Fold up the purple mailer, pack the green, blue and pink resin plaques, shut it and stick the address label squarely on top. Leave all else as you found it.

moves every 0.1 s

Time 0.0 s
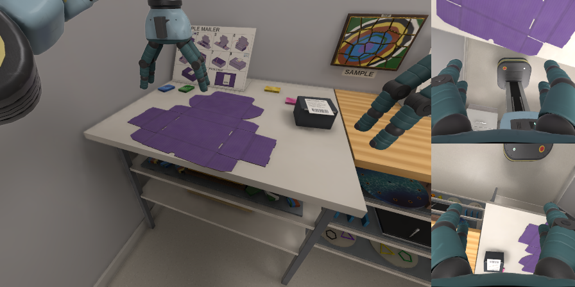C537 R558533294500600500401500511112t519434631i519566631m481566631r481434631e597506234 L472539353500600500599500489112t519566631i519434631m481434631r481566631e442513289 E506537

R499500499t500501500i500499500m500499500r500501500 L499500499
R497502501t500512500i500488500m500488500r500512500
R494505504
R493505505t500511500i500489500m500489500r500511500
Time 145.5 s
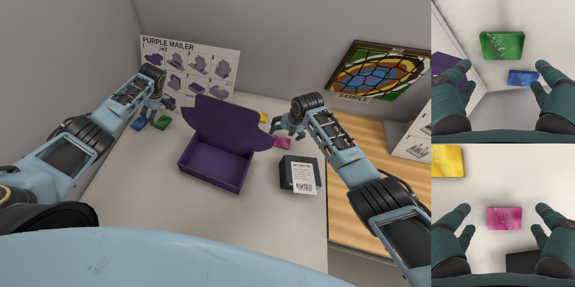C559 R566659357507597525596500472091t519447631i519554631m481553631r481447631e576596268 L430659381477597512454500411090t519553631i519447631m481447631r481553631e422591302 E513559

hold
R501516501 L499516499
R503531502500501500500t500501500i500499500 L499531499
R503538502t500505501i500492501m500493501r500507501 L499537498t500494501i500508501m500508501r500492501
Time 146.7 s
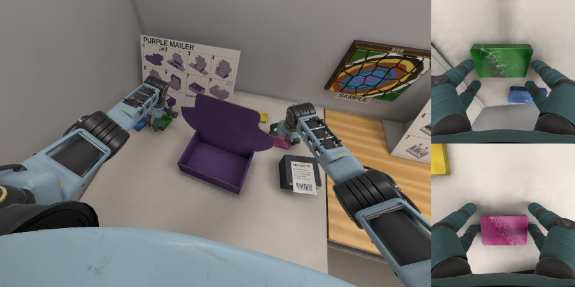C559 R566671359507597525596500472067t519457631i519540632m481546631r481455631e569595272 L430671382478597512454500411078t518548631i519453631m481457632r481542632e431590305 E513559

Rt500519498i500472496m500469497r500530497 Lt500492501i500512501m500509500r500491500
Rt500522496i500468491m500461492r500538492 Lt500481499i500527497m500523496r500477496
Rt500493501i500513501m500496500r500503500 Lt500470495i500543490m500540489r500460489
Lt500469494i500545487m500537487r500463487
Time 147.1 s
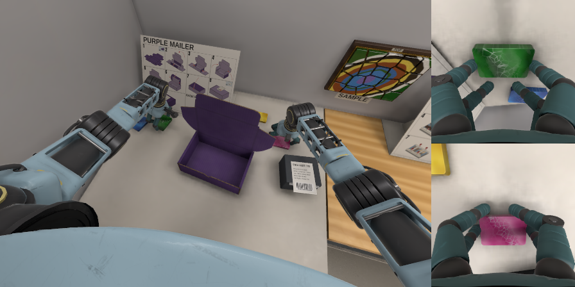C559 R566671359507597525596500472036t519470631i519522629m481544631r481456631e569595272 L430671382478597512454500411069t518543631i519457631m481485627r481515627e431590305 E513559

Rt500485502m500496500r500504500 Lt500477497i500536492m500515495r500485495
Rm500495500 Lt500485499i500526496m500489504r500511504
Rm500494500r500506500 Lt501491500i500518499m500479507r500521507
Rm500493500r500507500 Lt501494500i500513499m500477506r500523506
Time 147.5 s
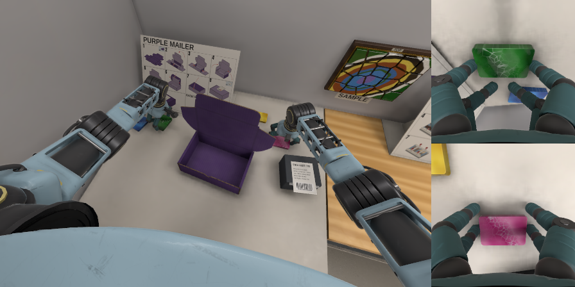C559 R566671359507597525596500472064t519460632i519540632m481544631r481456631e569595272 L430671382478597512454501411070t518543631i519457631m481480629r481519629e431590305 E513559

Lt500496501i500509500m500482504r500518504
Rm500492500r500508500 Lt500497501i500506500m500487502r500513502
Rm500491500r500509500 Lt500498500i500504500m500490500r500510500
Lt500498500i500503500m500493500r500507500
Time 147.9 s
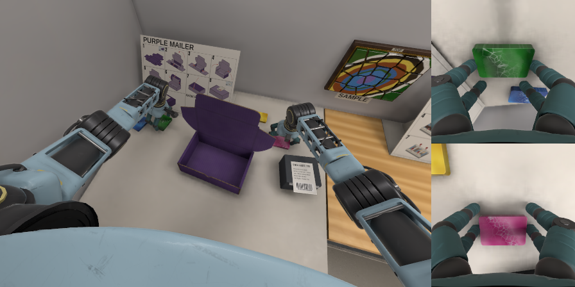C559 R566671359507597525596500472064t519460632i519540631m481544631r481456631e569595272 L430671382478597512454500411072t518544631i519456631m481464631r481536631e431590305 E513559

Rm500490500r500510500 Lt500499500i500503500m500494500r500506500
Rr500511499 Lt500496500i500507500m500501500r500499500
Rm500489500r500512499 Lt500492500i500513500m500508500r500492500
Rm500488500 Lt500488500i500519499m500514499r500486499
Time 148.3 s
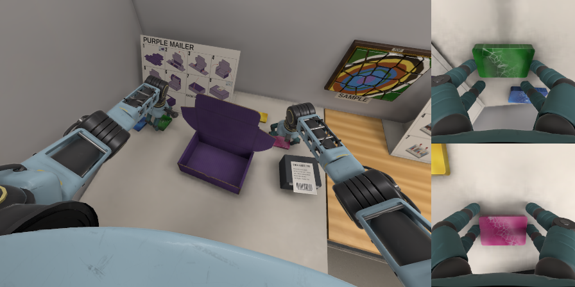C559 R566671359508597525596500471064t519460632i519540631m481544631r481456631e569595272 L431671382478597512454500411071t518544631i519456631m481466631r481534631e431590305 E513559

Rr500513499
Rm500487500 L500494494t500488500i500518499m500507499r500493499
Rr500514500 L501480484t500490500i500514500m500499500r500501500
Rm500486500 L503465474500499501500t500493500i500510500m500494500r500506500
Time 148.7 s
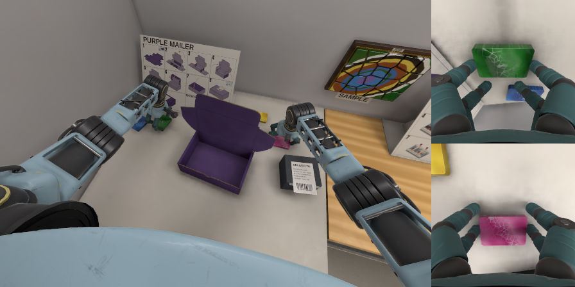C559 R566671358508597524596500471064t519460632i519540631m481544631r481457630e569595272 L431668379477597512454500411071t518543631i519456631m481473630r481527630e427592302 E513559

Rm500485500r500515500 L505456459t500494500i500509500m500492501r500508501
Rm500484499 L507455447500498500500t500495500i500508500m500493501r500507501
Rr500515499 L510457437m500495500r500505500
Rm500483499r500516500 L513460433499498500500t500496500i500507500m500496500r500504500e457501468
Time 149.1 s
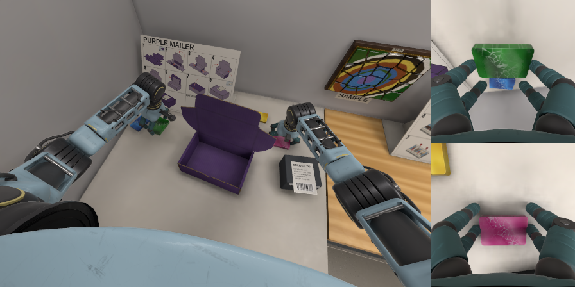C559 R567671359507597525596500471064t519460632i519540631m481544631r481457631e570595272 L433654363477597513455501411071t518543631i519456631m481466631r481534631e410597291 E513559

Rm500482499 L523465434
Rr500517500 L535470438498498500500i500506500
Rm500481499 L550478448498498500500t500495500i500508500m500501500r500499500
Rr500518499 L562485458499497500500t500494500i500510500m500502500r500498500
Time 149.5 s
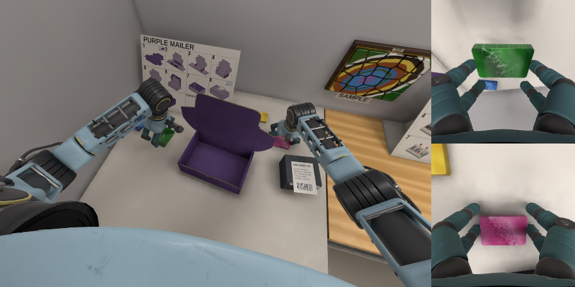C559 R567671359507597525596500472064t519460632i519540631m481544631r481457631e570595272 L445645344477597512457501410071t518543631i519456631m481464631r481536631e403598284 E513559

Rm500480499 L571491467m500503500r500497500
L575494473499498500500m500502500r500498500
Rm500479499r500519499 L576497476499498500500t500495500i500509500m500500499r500499500
Rm500478498 L576500478i500508500m500499500r500501500e557510515
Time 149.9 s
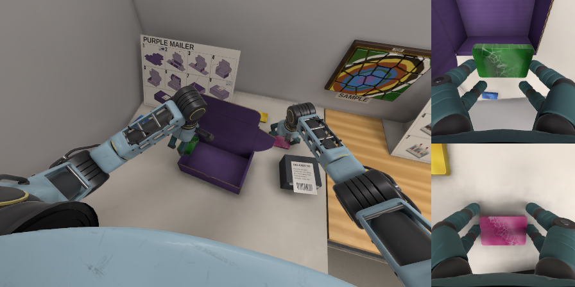C559 R566671359507597525596500471064t519460632i519540631m481544631r481457631e570595272 L469643335476597511459500409071t518543631i519456631m481466631r481534631e417604287 E513559

Rr500520498 L572512479500498500500i500507500m500498500r500502500e553507511
Rm500477498 L565526481t500496500m500498500r500503500
Rr500521498 L548546485m500498500
R500501498m500476498 L530560490
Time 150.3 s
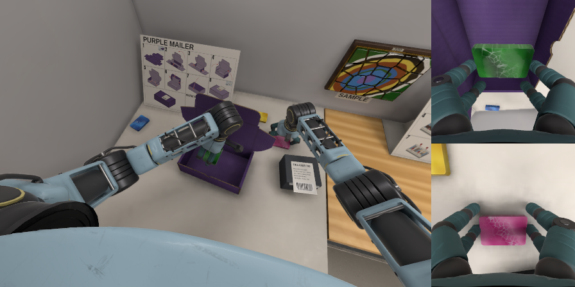C559 R566671359507597525596500471064t519460632i519540631m481543631r481457631e569595272 L490652329475596510461500408072t518543631i519456631m481464631r481536631e434606289 E513559

R502483495r500522498e515501493 L514560494t500495500i500509500m500501500r500499500
R505459489 L505550497t500494500i500511500m500503500r500497500
R512440478m500475497r500523497 L500532498t500493500m500504500r500496500
R519436464 L499519498t500494500i500509500m500502500r500497500
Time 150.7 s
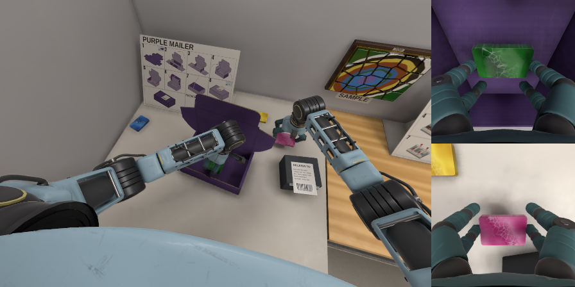C559 R568659354507596525596500471064t519460632i519540631m481543631r481457631e577597267 L492668328475596510461500408071t518543631i519456631m481466631r481534631e438609285 E513559

R523443451r500524497 L498509498t500498500i500504500m500499500r500501500
R524453441m500474497 Lt500501500i500499500m500497500r500503500
R519465433499496500500r500525497e547499447 Lt500503500i500497500m500495500r500506500
R513476427499491500500m500473497 Lt500505500i500495500m500493500r500507500
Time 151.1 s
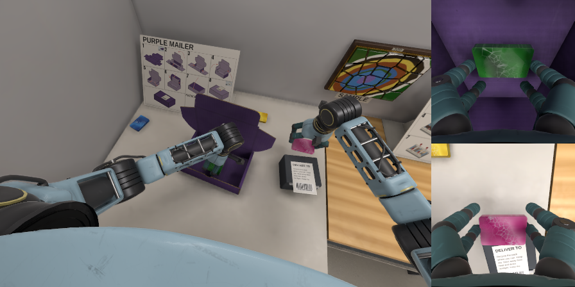C559 R576644336507596526596501473064t519460632i519540631m481543631r481457631e593598251 L492670328476597510461500408075t518545631i519454631m481464631r481537631e438609285 E513559

R501485423498481500500m500473496r500526496 Lt500509500i500491500m500486500r500514500
R490491422498472500500 Lt500504500i500495500
R476495425498465500500m500472496r500527496 L499495499i500499500m500491500
R463497432499462500500 L499489499
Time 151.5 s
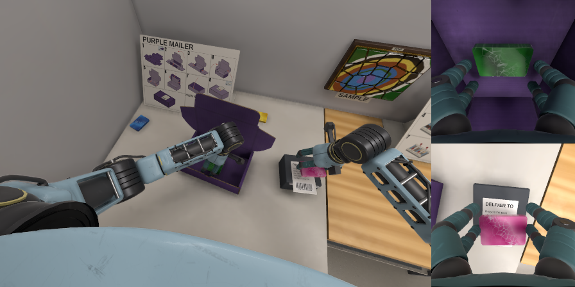C559 R572641312499596527600500504064t519460631i519540631m481543631r481457631e606594231 L492669328476597510461500408086t518551631i519449631m481451631r481549631e438609286 E513559

R448499452499461500500m500471496r500528496 L499477500
R435499475499461500500e493507509 L498466500t500503500i500498500m500496500r500504500
R427500499499461500500m500471495 L492453502m500496500r500504500
R425499515499461500500m500470495r500529495 L482444505
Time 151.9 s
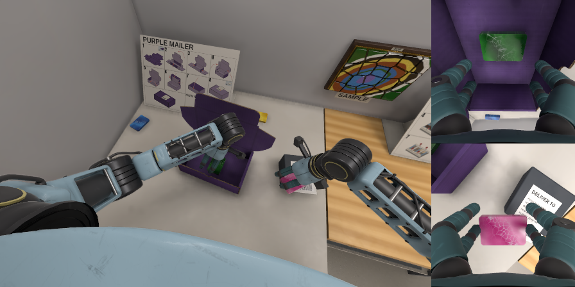C559 R552641304488596524589500546064t519460632i519540631m481543631r481457631e606594230 L491657329477597511461501408089t518553631i519448631m481448631r481552631e436608287 E513559

R425499525499461500500 L464448509500501501500
R426499529500461500500r500530495 L447459513500502502500
R426500530500461500500m500469495 L434476516501503503500
R427503529500462501500r500531495 L427488518501503503500e444484498
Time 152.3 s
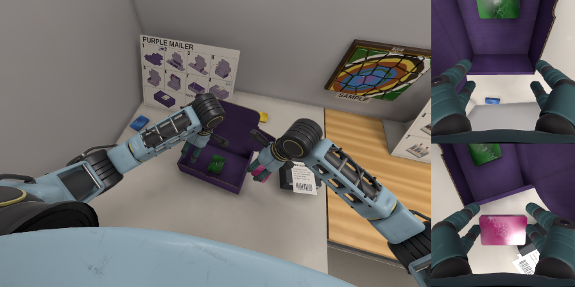C559 R527642313480597515560500580064t519460631i519540631m481543631r481457631e593601248 L474645333476596512458501409090t518553631i519447631m481447631r481553631e425605288 E513559

R432515527500469501500m500468494 L425495519501503503500
R440530524501479501500r500531494 L425498521501503503500
R457549517r500532494 L427501525501503503500
R474562510 L430503530501504503500
